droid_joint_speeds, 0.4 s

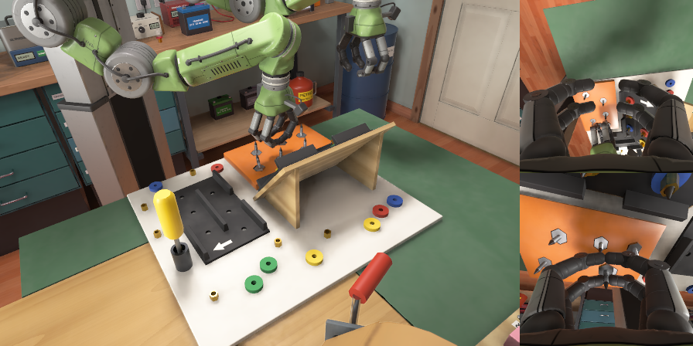R joints -18 -24 59 70 130 140 -96, 403 -77 79, -9 4 -99, -48 -88 1, 0, tips 18 -8 130, 18 5 130, -18 9 130, -18 -11 130. L joints -14 21 42 52 114 155 -101, 585 70 204, 1 0 -100, 65 -76 0, 30, tips 18 23 131, 18 -23 131, -18 -23 131, -18 23 131. Torso joints 811. Base. Camera 636 -791 529, -29 76 -59, 95 31 -7

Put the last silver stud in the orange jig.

[-0.32, 0.43, -0.41, -0.16, 0.23, -0.29, 0.56, 1.00, 0.000, 0.000, 0.000, 0.000, 0.000, 0.000, 0.000, 0.000, 0.000, 0.000, 0.000, 0.000, 0.00, -0.01, 0.01, 0.00, -0.01, 0.01, 0.00, 0.76, 0.000, 0.000, 0.000, 0.000, 0.000, 0.000, 0.000, 0.000, 0.000, 0.000, 0.000, 0.000, 0.000, 0.000, 0.000, 0.000]
